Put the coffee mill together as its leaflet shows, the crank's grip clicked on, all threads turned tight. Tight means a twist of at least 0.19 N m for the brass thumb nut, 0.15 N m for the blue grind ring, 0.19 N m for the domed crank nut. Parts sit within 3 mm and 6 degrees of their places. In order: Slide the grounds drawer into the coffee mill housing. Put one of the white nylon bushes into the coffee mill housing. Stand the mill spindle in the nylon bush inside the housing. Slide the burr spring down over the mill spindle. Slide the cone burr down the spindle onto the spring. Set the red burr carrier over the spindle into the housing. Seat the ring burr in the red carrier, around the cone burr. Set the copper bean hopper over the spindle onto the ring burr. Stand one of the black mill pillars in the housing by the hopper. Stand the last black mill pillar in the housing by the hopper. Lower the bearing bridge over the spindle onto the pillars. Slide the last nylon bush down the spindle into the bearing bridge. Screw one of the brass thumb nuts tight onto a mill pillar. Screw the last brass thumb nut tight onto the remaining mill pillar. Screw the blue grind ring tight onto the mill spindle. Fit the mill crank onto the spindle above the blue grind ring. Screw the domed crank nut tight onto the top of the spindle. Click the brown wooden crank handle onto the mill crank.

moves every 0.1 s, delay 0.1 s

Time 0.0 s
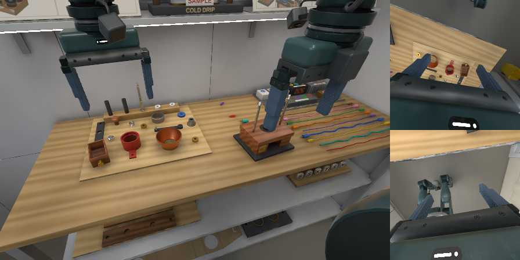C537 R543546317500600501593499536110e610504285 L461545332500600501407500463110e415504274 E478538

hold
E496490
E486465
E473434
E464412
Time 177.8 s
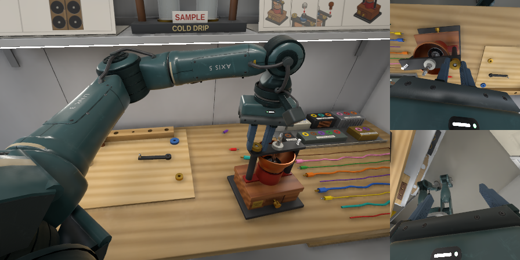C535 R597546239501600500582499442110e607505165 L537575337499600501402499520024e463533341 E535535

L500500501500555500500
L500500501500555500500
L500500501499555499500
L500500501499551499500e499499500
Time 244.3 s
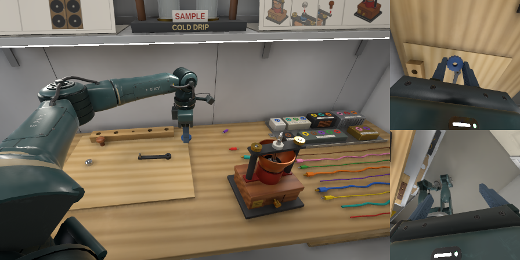C535 R597546239501600500582499442110e606505165 L493602382500600500510500401036e431546339 E535535

L546466462500461500500
L548464465500460500500
Re500500500 L549463467500460500500e536483506
L549463468500460500500
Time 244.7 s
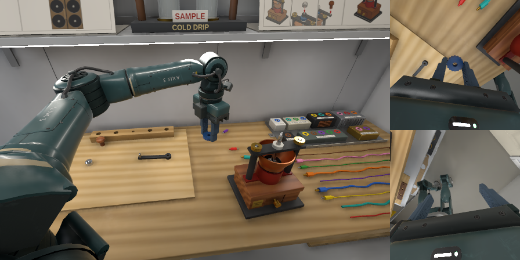C535 R597546239501600500582499442110e606505165 L512587366501600500563500423036e439542341 E535535

L549463469500460500500
L548464470499461500500
L548464470500461500500
L547464470500462500500
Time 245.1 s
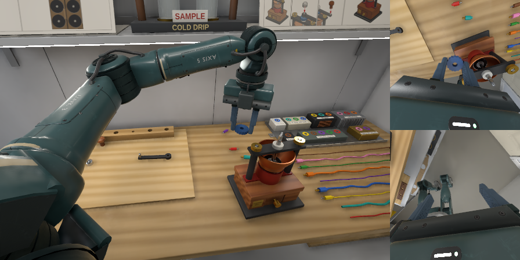C535 R597546239501600500582499442110e606505165 L533571352501600500595499470036e458534342 E535535

L544467471500464500500e543469486
L534479478501472500500e531472486
L522492486501481500500e520487491
L510504493
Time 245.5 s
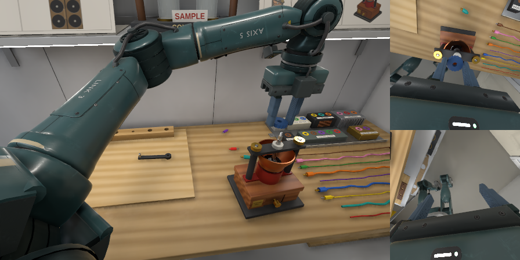C535 R597546239501600500582499442110e606505165 L550559341500600501599500516036e476523337 E535535

L503509498
L500507500
L499503501500499500500
hold
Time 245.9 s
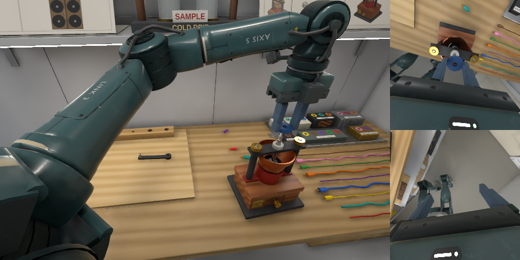C535 R597546239501600500582499442110e606505165 L551562340500600501598499520036e478523336 E535535

L500500500
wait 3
L500502500499501499500
L500504500499501498500
L500505499499500498500
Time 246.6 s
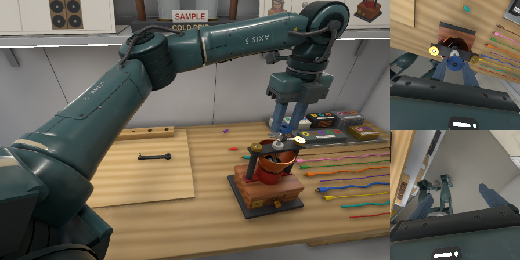C535 R597546239501600500582499442110e606505165 L551563340501600501598499520036e478524336 E535535

L500504499
L500505500
L500506500
L499506500
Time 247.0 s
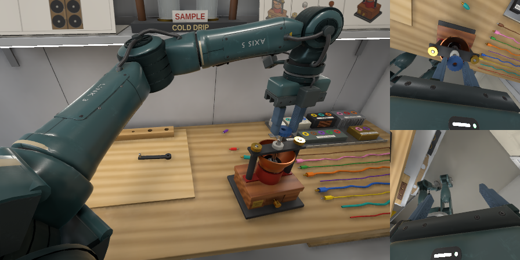C535 R597546239501600500582499442110e606505165 L551565340503600500598497520036e477525337 E535535

L499506500
L500505500
L500505500
L500506500
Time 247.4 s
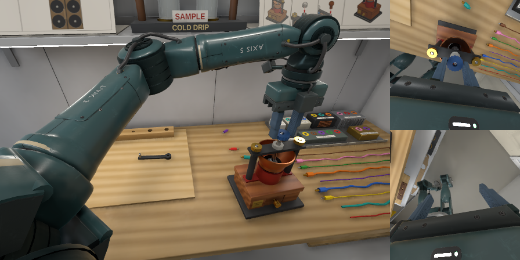C535 R597546239501600500582499442110e606505165 L551567340503600500598498520036e476526337 E535535

L500506500
L500506500
L500506500
L500506500
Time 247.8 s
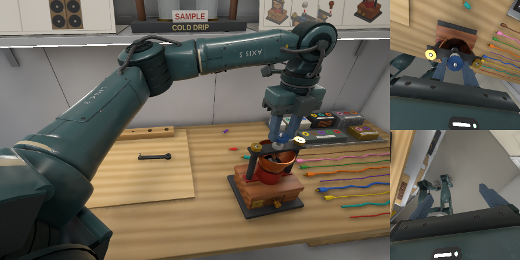C535 R597546239501600500582499442110e606505165 L551570340503600500598497520036e476528338 E535535

L500505500
L500505499
L500505499
L500504500
